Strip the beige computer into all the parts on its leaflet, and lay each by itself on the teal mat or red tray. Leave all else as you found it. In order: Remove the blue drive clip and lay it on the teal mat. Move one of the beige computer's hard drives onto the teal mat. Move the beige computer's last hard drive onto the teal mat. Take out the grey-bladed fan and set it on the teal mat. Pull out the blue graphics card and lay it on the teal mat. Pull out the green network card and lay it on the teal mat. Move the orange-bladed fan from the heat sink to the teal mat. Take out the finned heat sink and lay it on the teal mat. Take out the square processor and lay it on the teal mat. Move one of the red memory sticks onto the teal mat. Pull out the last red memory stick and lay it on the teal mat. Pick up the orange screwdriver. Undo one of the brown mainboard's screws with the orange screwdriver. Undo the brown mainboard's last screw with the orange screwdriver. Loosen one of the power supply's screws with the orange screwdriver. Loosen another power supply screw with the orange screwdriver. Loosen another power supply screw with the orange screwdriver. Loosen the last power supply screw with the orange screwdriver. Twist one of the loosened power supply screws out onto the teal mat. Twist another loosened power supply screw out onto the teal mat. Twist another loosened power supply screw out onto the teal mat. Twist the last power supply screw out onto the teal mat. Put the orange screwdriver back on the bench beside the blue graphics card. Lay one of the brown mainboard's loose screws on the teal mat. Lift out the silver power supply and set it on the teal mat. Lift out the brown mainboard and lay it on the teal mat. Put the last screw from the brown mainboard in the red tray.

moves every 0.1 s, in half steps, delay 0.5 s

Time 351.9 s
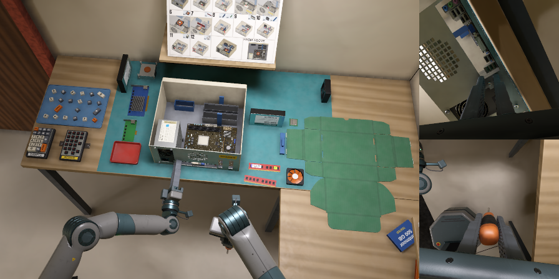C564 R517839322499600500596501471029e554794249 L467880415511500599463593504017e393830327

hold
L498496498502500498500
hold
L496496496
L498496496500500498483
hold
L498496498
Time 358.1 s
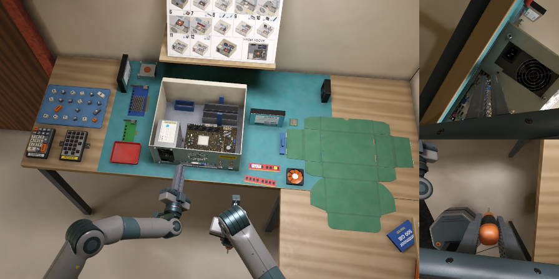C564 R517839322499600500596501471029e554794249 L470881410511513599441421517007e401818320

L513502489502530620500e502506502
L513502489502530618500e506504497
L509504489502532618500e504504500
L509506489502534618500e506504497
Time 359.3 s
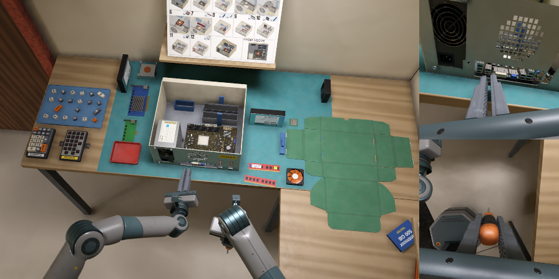C564 R517839322499600500596501471029e554794249 L477883406511532594597478497007e401816319

hold
hold
hold
hold
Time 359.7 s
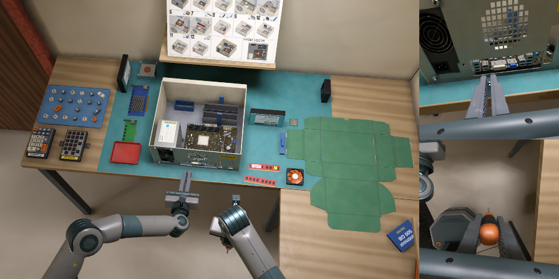C564 R517839322499600500596501471029e554794249 L477886406510534594599499490007e399820322

L498496498500502500510
hold
hold
L498498498500500500500
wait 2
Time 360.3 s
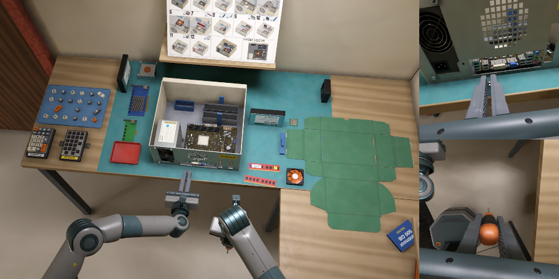C564 R517839322499600500596501471029e554794249 L477886406510534594599499490007e399821322

hold
L494484484500500502500e492498503
L493468473503502508500e483496508
L487452471511512533500e469496515
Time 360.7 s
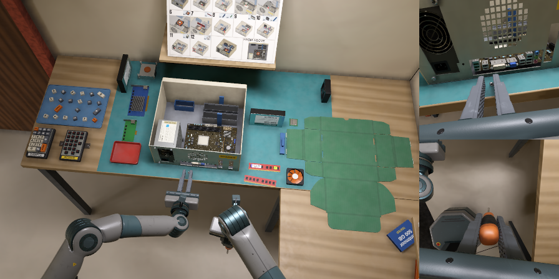C564 R517839322499600500596501471029e554794249 L477886406511534593599499489017e399820322

L482442478520520562500e469498515
L475434494527526588500e471490511
L472430505533530603500e478478504
L469426513535528611500e482476502
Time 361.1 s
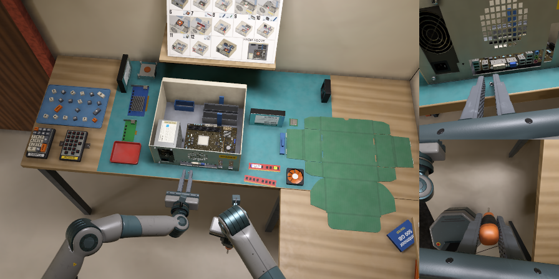C564 R517839322499600500596501471029e554794249 L477886406510534593599500489017e399820322

L467426513536526615500e484470498
L465426516536522617500e485468495
L465424516536518617500e489462491
L465424514536514619500e491462489
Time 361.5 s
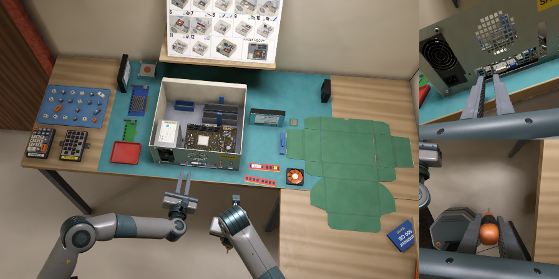C564 R517839322499600500596501471029e554794249 L475878402510529595595527481017e394818324

L469424511536510617500e502454480
L471430509533506605500
L476440504527504590500
L482458502518500560500
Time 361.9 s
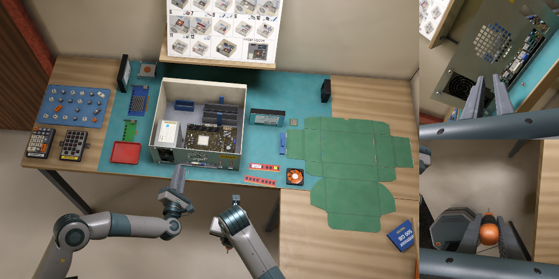C564 R517839322499600500596501471029e554794249 L470867404511517598558579480017e390813324

hold
hold
hold
hold
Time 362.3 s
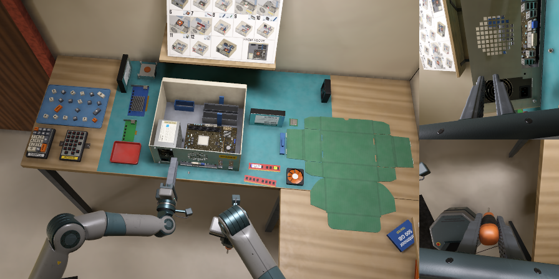C564 R517839322499600500596501471029e554794249 L465856407511505599498600495017e389805321

hold
hold
L498496498
L499496506500502504500
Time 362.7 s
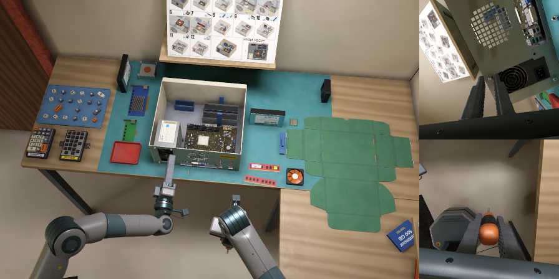C564 R517839322499600500596501471029e554794249 L464851407511500599472596503017e391800317

L502498518501502512500
L503498528502502518500
L505500530502500518500
L503500528501500514500
L500498524
L500498516
